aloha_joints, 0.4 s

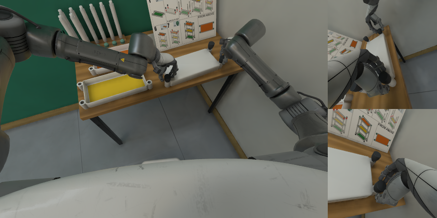R joints 28 46 -24 103 27 -82 49, 679 -383 66, -1 0 -100, 97 -26 -1, 40, tips 14 23 134, 26 79 136, 7 79 135, -11 44 71. L joints 82 37 -99 110 45 -38 56, 578 -69 68, -1 0 -100, -53 85 1, 39, tips 14 -23 134, 26 -79 135, 6 -78 135, -11 -44 71. Torso joints 529. Base. Head -6 61. Camera 120 -7 589, 47 -5 -88, -10 -100 0
[1.434, 0.641, -1.728, 1.921, 0.790, -0.656, 0.979, 0.38, 0.014, -0.023, 0.134, 0.026, -0.079, 0.135, 0.006, -0.078, 0.135, -0.011, -0.044, 0.071, 0.486, 0.797, -0.425, 1.804, 0.468, -1.427, 0.857, 0.38, 0.014, 0.023, 0.134, 0.026, 0.079, 0.136, 0.007, 0.079, 0.135, -0.011, 0.044, 0.071, 0.529, 0.000, 0.000, 0.000, -0.099, 1.070]

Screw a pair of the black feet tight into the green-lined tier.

[1.325, 0.577, -1.620, 1.974, 0.584, -1.089, 1.468, 0.29, 0.015, -0.028, 0.134, 0.026, -0.075, 0.135, 0.007, -0.073, 0.135, -0.011, -0.044, 0.071, 0.479, 0.862, -0.418, 1.803, 0.641, -1.283, 0.606, 0.28, 0.015, 0.028, 0.135, 0.026, 0.070, 0.136, 0.007, 0.074, 0.136, -0.011, 0.044, 0.071, 0.529, 0.000, 0.000, 0.000, -0.099, 1.070]
